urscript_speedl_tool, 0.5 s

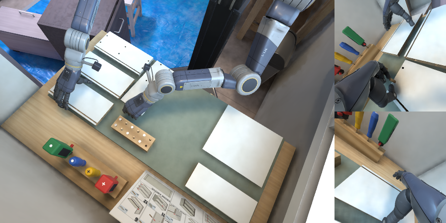R -320 758 351, 2 100 -6, -56 -4 -83, 96, tips 15 -26 115, 21 121 114, 4 122 115, -12 122 112, -29 118 91. L -82 795 302, -3 100 1, 91 2 41, 8, tips 18 -30 107, 18 -63 108, 6 -44 74, -10 -41 64, -22 -40 58. Base. Camera 840, 7 93 35, 100 -7 0

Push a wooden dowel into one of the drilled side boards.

speedl(in_tool([0.000, 0.000, 0.000, 0.00, 0.00, 0.00]), a=5) # right
rq_move(0) # right
set_thumb([0.000, 0.000, 0.000]) # right
set_index([0.000, 0.000, 0.000]) # right
set_middle([0.000, 0.000, 0.000]) # right
set_ring([0.000, 0.000, 0.000]) # right
set_little([0.000, 0.000, 0.000]) # right
speedl(in_tool([0.001, -0.001, -0.015, 0.00, 0.00, 0.00]), a=5) # left
rq_move(233) # left
set_thumb([0.000, 0.000, 0.000]) # left
set_index([0.000, 0.000, 0.000]) # left
set_middle([0.000, 0.000, 0.000]) # left
set_ring([0.000, 0.002, 0.003]) # left
set_little([0.000, 0.002, 0.001]) # left
set_base([0.000, 0.000, 0.000])
